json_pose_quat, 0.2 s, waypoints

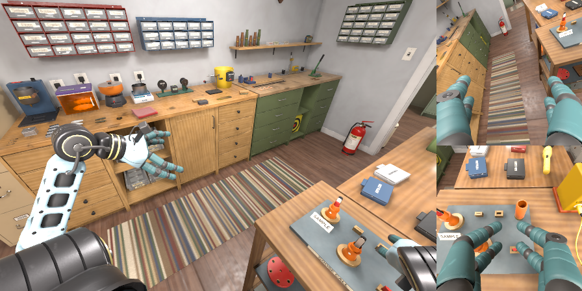R 515 -191 1009, 63 -26 -73, -39 -92 -1, 21, tips 19 -18 131, 19 19 131, -19 19 131, -19 -19 132. L 367 412 1133, 81 -20 -55, -44 -83 -35, 112, tips 19 66 131, 19 -66 131, -19 -66 131, -19 66 131. Base. Camera 123 53 1446, 67 49 -57, 59 -81 0
{"right": {"position": [0.515, -0.191, 1.009], "rotation": [0.070, 0.912, -0.188, 0.358], "gripper": 0.021, "thumb": [0.019, -0.018, 0.131], "index": [0.019, 0.019, 0.131], "middle": [-0.019, 0.019, 0.131], "ring": [-0.019, -0.019, 0.132]}, "left": {"position": [0.367, 0.412, 1.133], "rotation": [0.044, -0.830, 0.292, -0.473], "gripper": 0.112, "thumb": [0.019, 0.066, 0.131], "index": [0.019, -0.066, 0.131], "middle": [-0.019, -0.066, 0.131], "ring": [-0.019, 0.066, 0.131]}, "base": [0.000, 0.000, 0.000]}

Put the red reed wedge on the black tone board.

{"right": {"position": [0.508, -0.206, 0.954], "rotation": [0.071, 0.915, -0.189, 0.350], "index": [0.019, 0.018, 0.131]}, "left": {"position": [0.368, 0.412, 1.133], "rotation": [0.045, -0.830, 0.292, -0.473]}}
